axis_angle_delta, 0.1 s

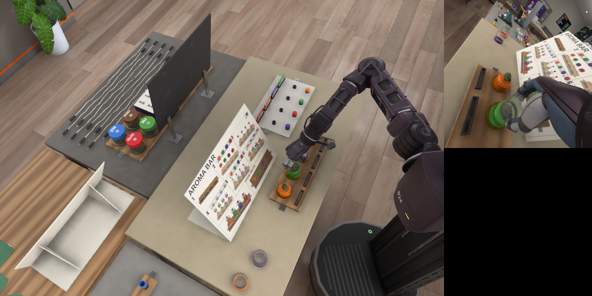R 387 -263 91, 0 0 -100, 88 47 0, 42, tips 12 13 104, 19 67 105, 5 69 105, -8 36 47, -18 35 42. Base. Camera 619 363 1201, 3 -55 -83, -100 6 -8

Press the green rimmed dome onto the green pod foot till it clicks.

position: -0.1 0.1 -0.6; rotation: 0.60 0.62 -0.50 0.1; gripper: 2.7; thumb: 0.2 2.5 -0.6; index: -0.1 -1.2 -0.2; middle: 0.0 -1.3 -0.3; ring: 0.0 0.0 0.0; little: 0.0 0.0 0.1
base: 0.0 0.0 0.0
